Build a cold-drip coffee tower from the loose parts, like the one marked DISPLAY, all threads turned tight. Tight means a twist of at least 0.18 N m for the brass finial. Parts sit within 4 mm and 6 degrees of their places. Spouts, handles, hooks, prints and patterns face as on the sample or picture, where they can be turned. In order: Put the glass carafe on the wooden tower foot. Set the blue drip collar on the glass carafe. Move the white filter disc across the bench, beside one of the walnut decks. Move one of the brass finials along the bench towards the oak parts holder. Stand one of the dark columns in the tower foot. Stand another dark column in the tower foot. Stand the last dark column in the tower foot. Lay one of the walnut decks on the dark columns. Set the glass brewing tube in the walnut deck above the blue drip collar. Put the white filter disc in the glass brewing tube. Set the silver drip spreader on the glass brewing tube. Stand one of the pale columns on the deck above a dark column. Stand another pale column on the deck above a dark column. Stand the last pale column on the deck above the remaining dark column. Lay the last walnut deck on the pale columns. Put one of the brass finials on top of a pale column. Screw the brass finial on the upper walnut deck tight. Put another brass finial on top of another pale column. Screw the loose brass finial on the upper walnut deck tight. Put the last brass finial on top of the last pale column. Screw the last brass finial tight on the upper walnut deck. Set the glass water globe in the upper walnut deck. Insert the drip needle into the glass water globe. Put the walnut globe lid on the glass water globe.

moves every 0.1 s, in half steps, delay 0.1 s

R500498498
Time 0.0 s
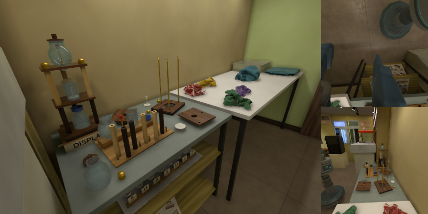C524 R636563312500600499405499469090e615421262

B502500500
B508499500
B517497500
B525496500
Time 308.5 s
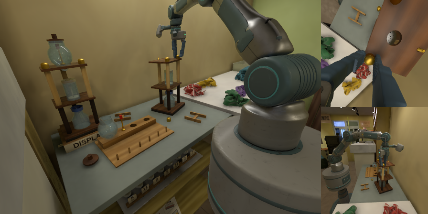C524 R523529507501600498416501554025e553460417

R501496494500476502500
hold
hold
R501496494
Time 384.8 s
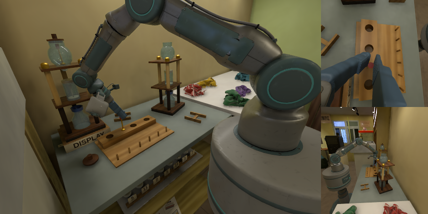C524 R449586415545587521546498411012e494475375

R504456499
R504438499500498500500
R507430504
R515414521498496499500
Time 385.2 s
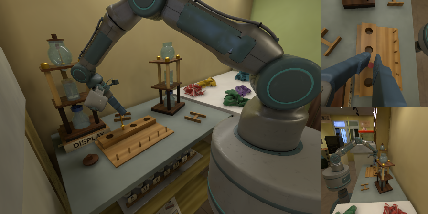C524 R449581415545587522546498411012e496471374

R526400539498494499500
R539390556498494499500
R546388569499492496500
R552388576499492496500
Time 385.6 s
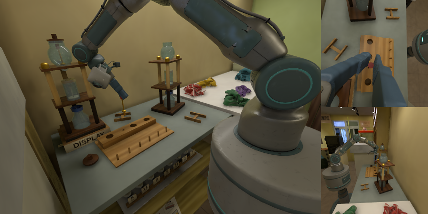C524 R453562421544587522550496413012e505461375

R554390577500492498500
R556392577500492500500
R558392578502492500500
R558394578502490500500
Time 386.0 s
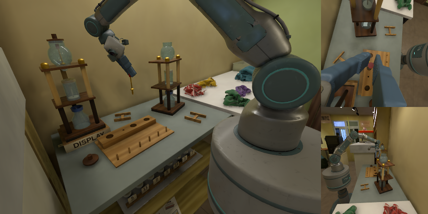C524 R465536439543587523555494417012e516453379

R560394578502488500500
R562396577502488501500
R564396577503488503500
R564396577503488503500
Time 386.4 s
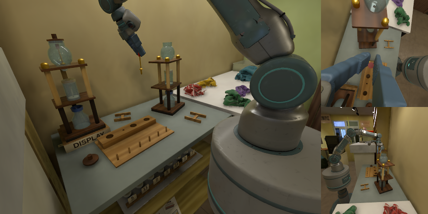C524 R475517455541587526561495421012e526447382

R566396574503486503500
R568398576505484503500
R570402575507484504500
R573406579507482504500
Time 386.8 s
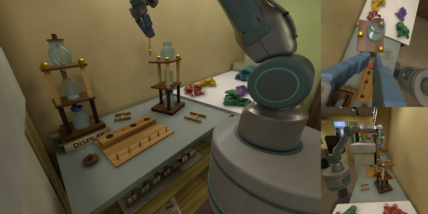C524 R490492473534589531570498429012e535444386

R575414578507482504500
R572440575506484501500
R566466566505486495500
R547488550502486491500
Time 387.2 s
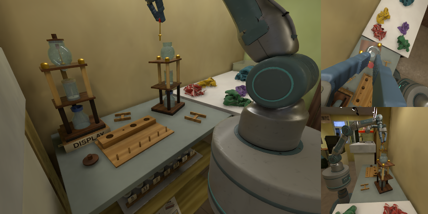C524 R503477488527589537578502437012e542444392

R533500533500490490500
R518502514
R506500501501498498500
R501496496
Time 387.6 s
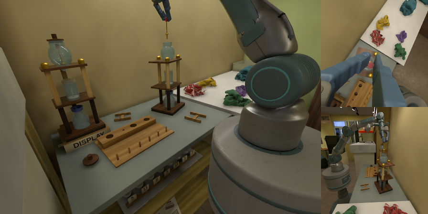C524 R513475499529587540583498444012e543446396

hold
hold
hold
hold
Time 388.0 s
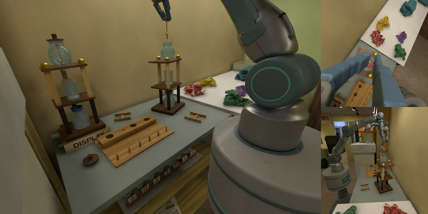C524 R513475498529587541583498445012e543446396

hold
hold
hold
R503498495
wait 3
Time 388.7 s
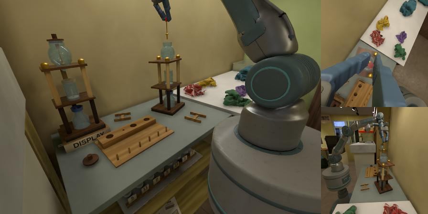C524 R513475498529587540583498445012e543446395

R502508500
R502518500498500500500
R503522497
R503520497
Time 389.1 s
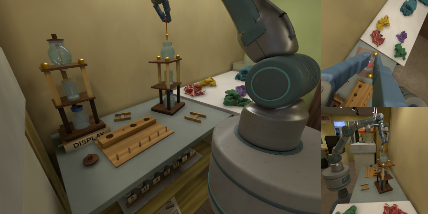C524 R512477498529587540583498445012e544445395

R503522497
R501530498
R501544498
R501554498
